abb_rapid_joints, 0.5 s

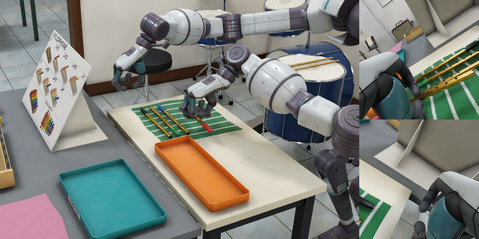R joints 101 50 -53 82 56 -69 24, 932 -389 48, 0 0 -100, 100 2 0, 10, tips 24 37 133, 26 80 135, 9 54 93. L joints 106 20 -74 103 26 -93 75, 812 -87 40, 19 1 -98, -98 -6 -19, 2, tips 24 -40 133, 27 -69 135, 9 -55 79. Torso joints 273. Base. Camera 1524 1233 815, -39 -80 -46, -90 44 2
T_ROB_R: MoveAbsJ [101.0,49.9,-53.1,81.7,56.4,-69.3,24.1], vmax, fine, tool0;
T_ROB_R: g_MoveTo 9.7;
T_ROB_R: Set_thumb [23.8,36.9,133.2];
T_ROB_R: Set_index [26.0,79.8,135.3];
T_ROB_R: Set_middle [8.6,54.3,92.7];
T_ROB_L: MoveAbsJ [106.3,19.8,-73.8,103.1,25.8,-93.0,75.5], vmax, fine, tool0;
T_ROB_L: g_MoveTo 1.5;
T_ROB_L: Set_thumb [24.0,-40.2,133.0];
T_ROB_L: Set_index [27.3,-69.4,134.9];
T_ROB_L: Set_middle [8.8,-54.9,79.0];
Set_torso [273.4];
Set_base [0.0,0.0,0.0];

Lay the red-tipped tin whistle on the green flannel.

T_ROB_R: MoveAbsJ [101.0,49.8,-53.2,81.7,56.3,-69.3,24.2], vmax, fine, tool0;
T_ROB_R: g_MoveTo 9.6;
T_ROB_R: Set_thumb [23.8,37.1,133.2];
T_ROB_R: Set_index [25.9,79.8,135.2];
T_ROB_R: Set_middle [8.6,54.3,92.5];
T_ROB_L: MoveAbsJ [106.0,10.1,-77.6,95.3,18.6,-93.2,79.8], vmax, fine, tool0;
T_ROB_L: g_MoveTo 0.0;
T_ROB_L: Set_thumb [25.1,-46.7,130.3];
T_ROB_L: Set_index [28.3,-62.6,131.7];
T_ROB_L: Set_middle [8.8,-54.9,78.9];
